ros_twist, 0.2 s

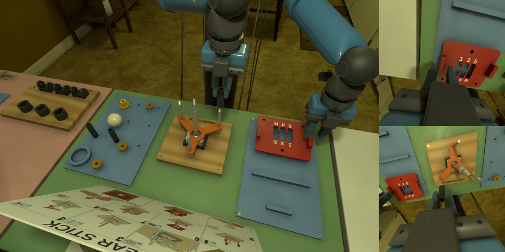R 325 66 190, 0 0 -100, 0 -100 0, 17. L 299 333 61, 0 0 -100, 0 -100 0, 26. Base. Camera 738 123 558, -59 -22 -77, -28 96 -6

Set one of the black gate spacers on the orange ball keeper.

right_twist: {linear: {x: 0.000, y: 0.000, z: -0.021}, angular: {x: 0.00, y: 0.00, z: 0.00}}
right_gripper: {position: 0.009}
left_twist: {linear: {x: 0.000, y: 0.000, z: 0.000}, angular: {x: 0.00, y: 0.00, z: 0.00}}
left_gripper: {position: 0.026}
cmd_vel: {linear: {x: 0.000, y: 0.000}, angular: {z: 0.00}}
